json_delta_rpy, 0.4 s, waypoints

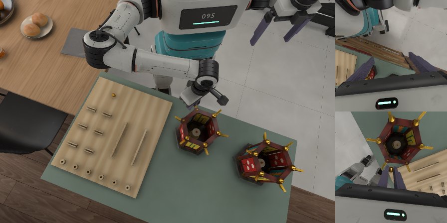R 412 -82 1040, -1 0 -100, 49 -87 0, 17. L 242 236 1183, 0 0 -100, 0 100 0, 128. Base. Camera 674 -260 1772, -32 10 -94, 16 99 5

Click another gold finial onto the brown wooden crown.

{"right": {"position": {"x": 14.7, "y": 27.3, "z": -4.9}, "rotation": {"roll": 0.3, "pitch": -0.4, "yaw": -3.5}, "grip": 0.00}, "left": {"position": {"x": 0.0, "y": -0.1, "z": 0.0}, "rotation": {"roll": -0.1, "pitch": 0.0, "yaw": 0.0}}}
